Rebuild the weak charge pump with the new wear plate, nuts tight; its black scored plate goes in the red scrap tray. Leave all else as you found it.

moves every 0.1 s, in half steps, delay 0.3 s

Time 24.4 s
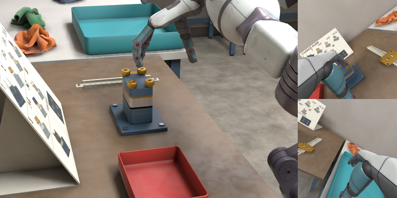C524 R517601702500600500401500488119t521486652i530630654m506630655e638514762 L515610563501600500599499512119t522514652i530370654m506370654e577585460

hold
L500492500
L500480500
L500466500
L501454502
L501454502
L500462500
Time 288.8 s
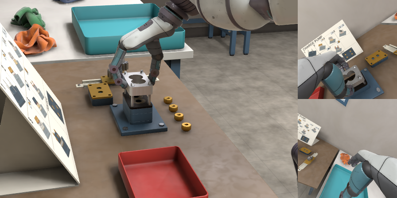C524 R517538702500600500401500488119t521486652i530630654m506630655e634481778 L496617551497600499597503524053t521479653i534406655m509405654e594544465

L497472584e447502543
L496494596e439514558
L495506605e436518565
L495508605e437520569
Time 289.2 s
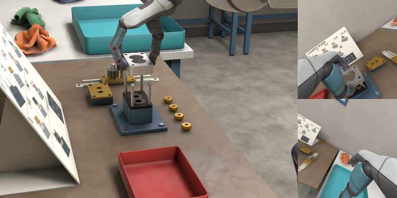C524 R517538701500600500401500488119t521486652i530630654m506630655e634481778 L496607556497600499597503524053t521479653i534406655m509405654e590541467

L496508602e441520571
L498516595e448522570
L500548568e469532555
L498578537e490542533
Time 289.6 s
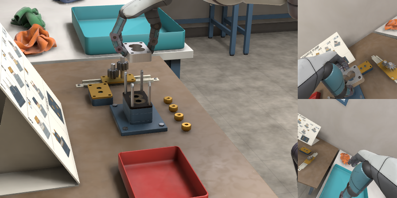C524 R517539702500600500401500488119t521486652i530630654m506630655e634481777 L495607579498600499597502524053t521479653i534406655m509405654e574546484

L500594510e505546516
L500590500e512542509
L500580497e512536506
L502574499e512534506
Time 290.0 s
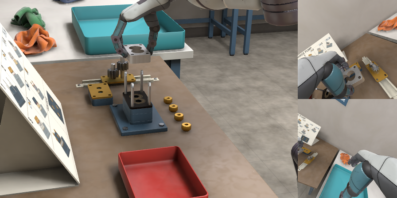C524 R517539702500600500401500488119t521486652i530630654m506630655e634481778 L495619592498600499597502524053t522479653i534406655m509405654e570554493

L502562499e509530505
L502550499e508524504
L500540500e506518505
L500530500e505514504
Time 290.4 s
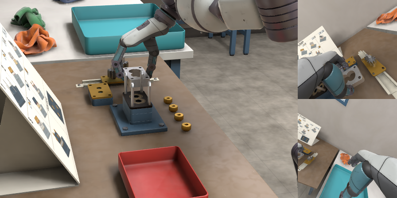C524 R517538702500600500401500488119t521486652i530630654m506630655e634481778 L495635591498600499597502524053t522479653i534406655m509405654e572561495

L500518500e504508502
L502512499e503506500
L500504500
hold
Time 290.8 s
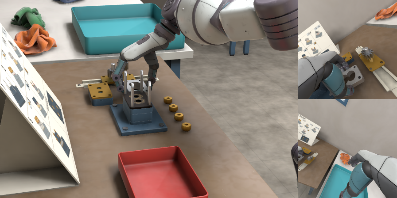C524 R517538702500600500401500488119t521486652i530630654m506630655e634481778 L495642591498600499597502524053t522479653i534406655m509405654e573563496

hold
L500506500t504461490i498521496m499520495
Lt501486498i499507499m500507499
L500504500t500501500i500499500m500499500
hold
